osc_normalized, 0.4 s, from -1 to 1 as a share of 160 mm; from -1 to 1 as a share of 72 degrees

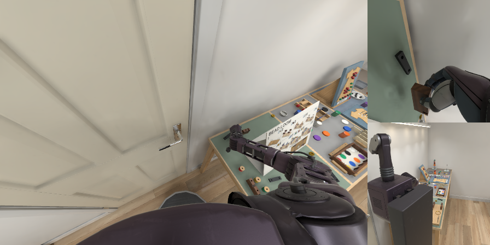R 463 -414 74, 13 -77 -62, 98 19 -3, 13, tips 13 26 104, 20 51 106, 5 51 105, -8 35 47, -18 35 43. Base. Head -8 55. Camera 122 -13 749, 57 -8 -82, -14 -99 0

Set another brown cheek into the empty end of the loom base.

[-0.285, 0.361, 0.159, 0.022, 0.006, 0.016, 1.00, 0.000, 0.000, 0.000, 0.000, 0.000, 0.000, 0.000, 0.000, 0.000, 0.000, 0.000, 0.000, 0.000, 0.000, 0.000, 0.000, 0.000, 0.000, 0.000, 0.000]
